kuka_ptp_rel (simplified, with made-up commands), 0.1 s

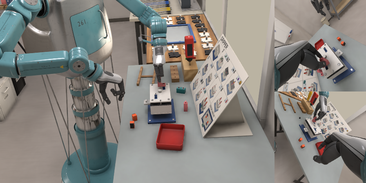R joints 44 68 -56 115 79 -49 -16, 410 -248 992, 0 0 -100, 57 82 0, 17, tips 15 24 124, 15 69 125, 7 44 74. L joints 44 24 -56 99 48 -65 -4, 453 27 953, 2 1 -100, -50 86 -1, 4, tips 15 -34 124, 16 -61 125, 6 -44 67. Torso joints 412. Base. Camera 1039 -1012 1599, -49 71 -51, 85 52 -9

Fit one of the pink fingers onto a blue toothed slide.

R: GRIP(17.6)
L: PTP_REL {A1 -0.04, A2 -0.06, A3 0.04, A4 -0.11, A5 0.03, A6 0.00, A7 0.11}
L: GRIP(0.0)
